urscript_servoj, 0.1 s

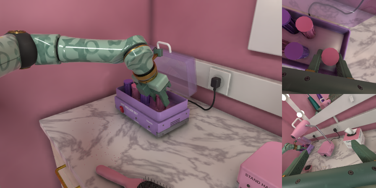R joints 14 49 50 115 -103 95 -34, 457 -430 324, 76 61 -21, 51 -77 -38, 110. L joints 96 59 -88 97 -139 77 27, 638 348 109, 50 5 -86, 8 -100 -1, 35. Torso joints 217. Camera 195 -117 446, 55 71 -44, 78 -62 -2
servoj([0.2510, 0.8478, 0.8764, 2.0103, -1.8040, 1.6657, -0.5927]) # right
rq_move(0) # right
servoj([1.6825, 1.0247, -1.5395, 1.6969, -2.4256, 1.3456, 0.4760]) # left
rq_move(175) # left
set_torso([0.217])

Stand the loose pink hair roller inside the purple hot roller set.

servoj([1.6699, 1.0250, -1.5399, 1.6951, -2.4310, 1.3329, 0.4838]) # left
rq_move(194) # left
